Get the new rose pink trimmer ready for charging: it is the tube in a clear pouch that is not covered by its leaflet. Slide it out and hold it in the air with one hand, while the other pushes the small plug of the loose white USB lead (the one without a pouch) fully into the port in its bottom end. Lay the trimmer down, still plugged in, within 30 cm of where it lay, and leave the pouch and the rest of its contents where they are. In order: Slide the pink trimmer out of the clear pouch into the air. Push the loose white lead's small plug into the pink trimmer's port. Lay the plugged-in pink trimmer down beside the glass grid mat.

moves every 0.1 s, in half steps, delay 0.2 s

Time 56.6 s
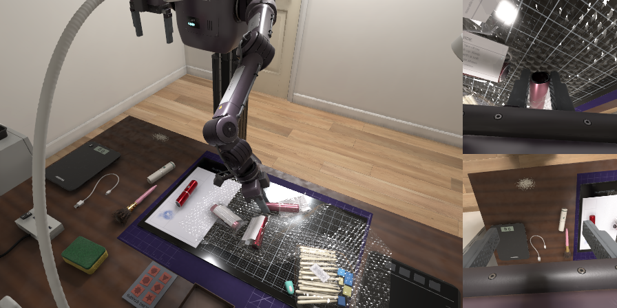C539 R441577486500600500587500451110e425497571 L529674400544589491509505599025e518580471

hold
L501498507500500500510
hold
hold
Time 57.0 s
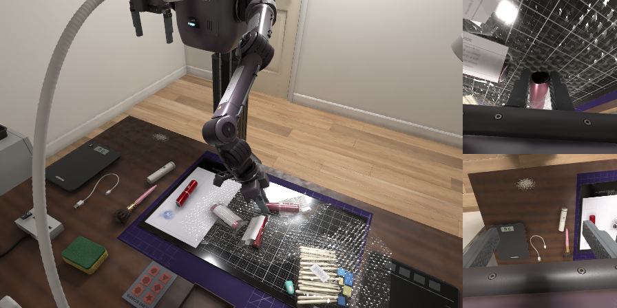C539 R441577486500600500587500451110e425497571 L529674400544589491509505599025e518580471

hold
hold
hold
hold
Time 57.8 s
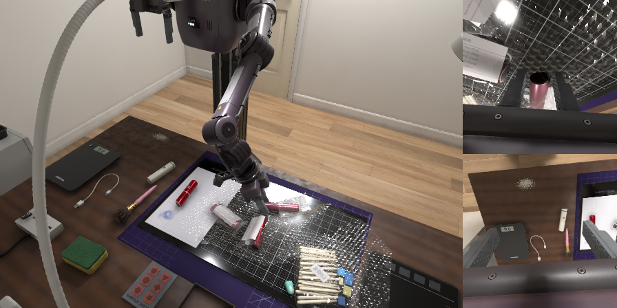C539 R441577486500600500587500451110e425497571 L529674400544589491509505599035e518580471

hold
hold
hold
L500484504498500499526
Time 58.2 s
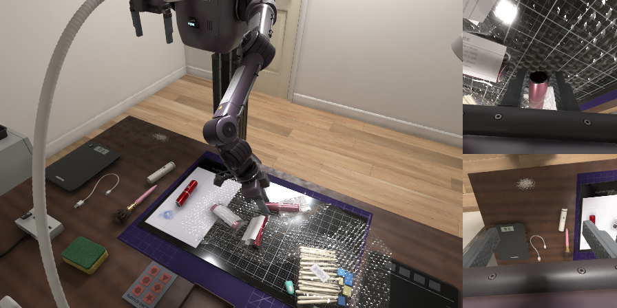C539 R441577486500600500587500451110e425497571 L529674401544589491509505599035e519579471

L499470506498498499500
L505456507496488504500
L513450509491476509500
L522460509488464514500
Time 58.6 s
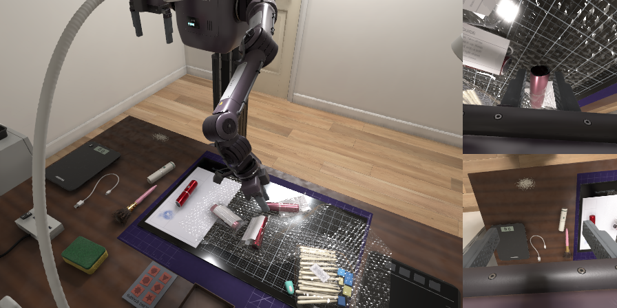C539 R441577486500600500587500451110e425497571 L529668401544590491505507600046e523574470

L528474507484456519500
L530484506484452519500
L530486506486450520500
L527490509488448519500e533494505
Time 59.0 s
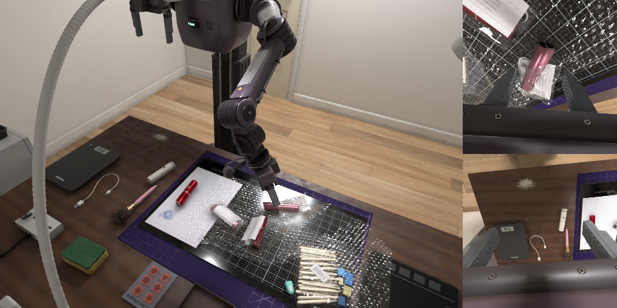C539 R441577486500600500587500451110e425497571 L535662402534594494472517595061e536568470

L528492507489448517500
L528494507489450517500
L530498508491448518500
L530502508494448517500
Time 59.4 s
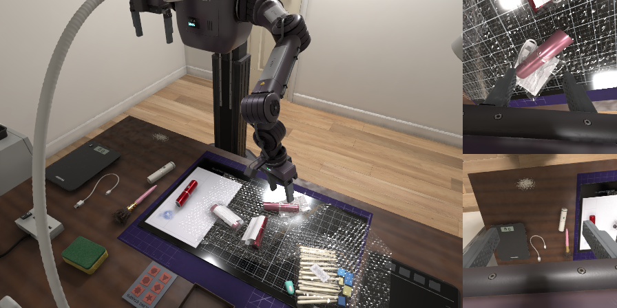C539 R441577486500600500587500451110e425497571 L541661402523597496436518574061e546567471

L528502507495450515500
L521502506496458513500
L515502505497470510500
L507500504498486504500
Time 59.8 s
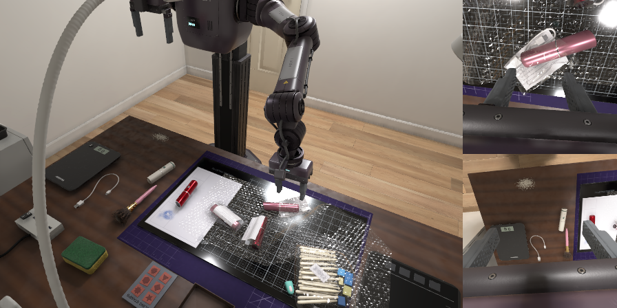C539 R441577486500600500587500451110e425497571 L548662403512599499411511544061e552569473

hold
L500498504500500500500
hold
hold
hold
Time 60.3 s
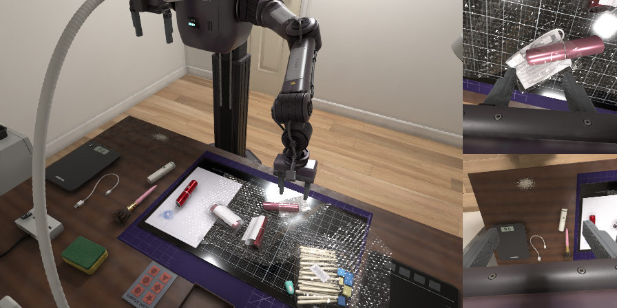C539 R441577486500600500587500451110e425497571 L549662403510599499408510538061e553569474

hold
L498496504
hold
hold
L498498504
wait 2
L499506506499500497500
L499516506497502496500
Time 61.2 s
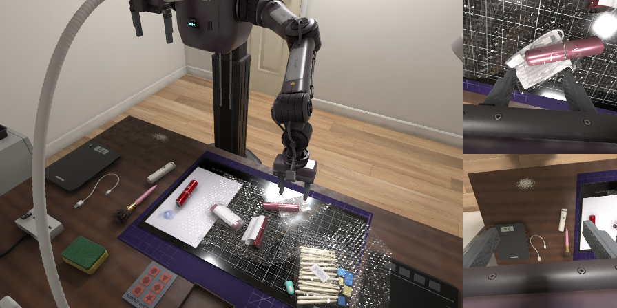C539 R441577486500600500587500451110e425497571 L548662403510599499408510538061e553570474

L499526506496502494500
L498530508497500492500
L499530506496500494500
L500526504497500496500
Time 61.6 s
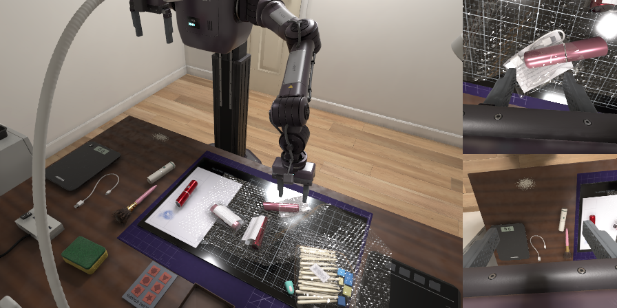C539 R441577486500600500587500451110e425497571 L548667403514599497409514539061e552572473

L500518504497502496500
L500514504498502495500
L500510504498500495500
L498508504
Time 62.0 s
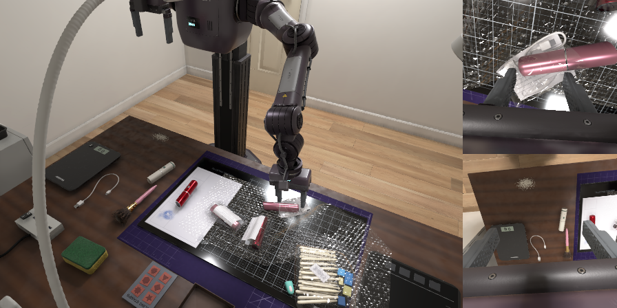C539 R441577486500600500587500451110e425497571 L548672404517598496410517539061e551574473

hold
hold
hold
hold
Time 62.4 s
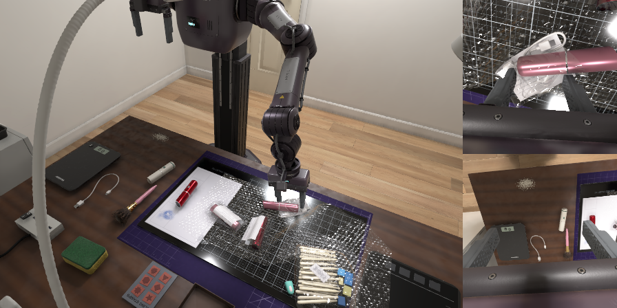C539 R441577486500600500587500451110e425497571 L548673404519598495410519539060e550574473

L501508503499500497500
hold
L498508504499500497490
L494512504498500499490
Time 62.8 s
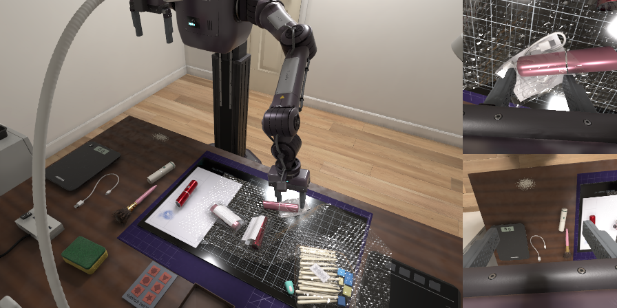C539 R441577486500600500587500451110e425497570 L548673404519598495410519539060e550575473

L489516504498500499490
L491516504
L496516503499500497490
hold
